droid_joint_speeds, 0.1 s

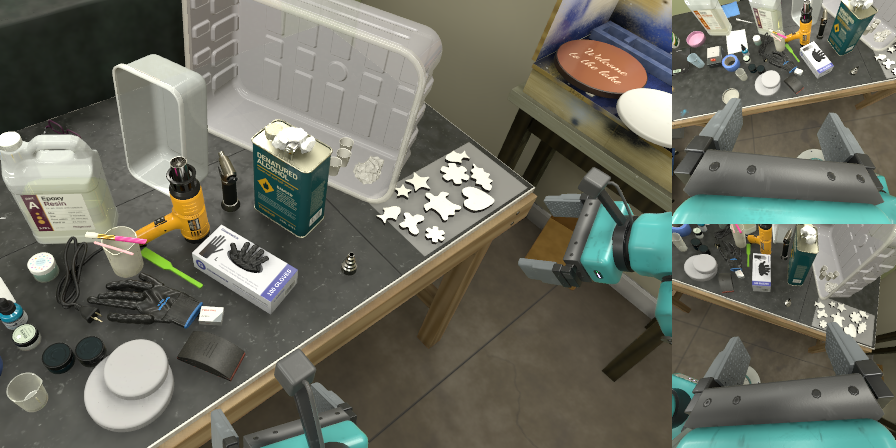R joints -39 -18 120 -44 46 -165, 407 -208 484, 76 20 -61, 46 -84 29, 94. L joints -44 -21 120 -55 57 -143, 382 238 509, 81 -2 -58, -19 -96 -22, 94. Camera 220 333 1045, 48 -41 -77, -56 -82 9

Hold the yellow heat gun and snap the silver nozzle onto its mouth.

[0.32, 0.14, 0.16, -0.07, -0.43, -0.01, 0.00, 0.42, 0.30, 0.02, -0.06, -0.38, -0.02, 0.00]
